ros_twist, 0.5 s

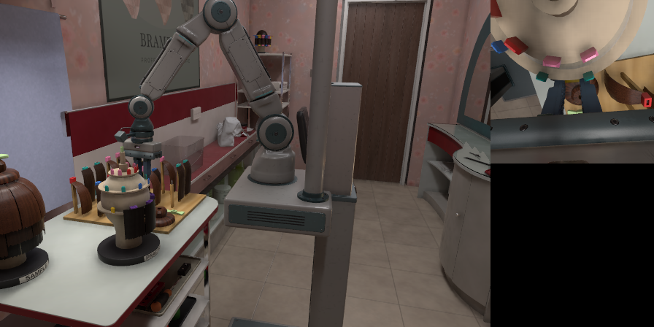R 442 164 999, 1 7 -100, 99 -15 0, 18. Base. Camera -76 1142 1355, 19 -94 -27, -98 -20 2

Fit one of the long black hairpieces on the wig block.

twist: {linear: {x: 0.000, y: 0.004, z: -0.029}, angular: {x: 0.00, y: 0.00, z: 0.00}}
gripper: {position: 0.012}
cmd_vel: {linear: {x: 0.000, y: 0.000}, angular: {z: 0.000}}
